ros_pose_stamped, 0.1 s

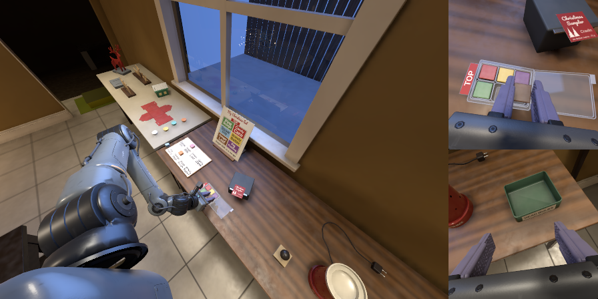R 371 -400 137, 71 -1 -71, -1 -100 0, 94. L 295 373 61, 70 11 -71, 17 -99 1, 28. Base. Head 59 51. Camera 199 66 839, 33 55 -77, 86 -51 0
right_pose: {position: {x: 0.3712, y: -0.3999, z: 0.1367}, orientation: {x: 0.924, y: -0.005, z: 0.382, w: 0.004}}
right_gripper: {position: 0.0940}
left_pose: {position: {x: 0.2952, y: 0.3734, z: 0.0606}, orientation: {x: -0.920, y: -0.081, z: -0.381, w: 0.029}}
left_gripper: {position: 0.0281}
base: {forward: 0.0000, left: 0.0000, turn_left: 0.000}
head: {pan: 1.031, tilt: 0.882}

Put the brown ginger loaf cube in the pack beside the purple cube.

right_pose: {position: {x: 0.3712, y: -0.4001, z: 0.1369}, orientation: {x: 0.924, y: -0.005, z: 0.382, w: 0.004}}
left_pose: {position: {x: 0.2953, y: 0.3733, z: 0.0576}, orientation: {x: -0.921, y: -0.078, z: -0.380, w: 0.035}}
left_gripper: {position: 0.0252}
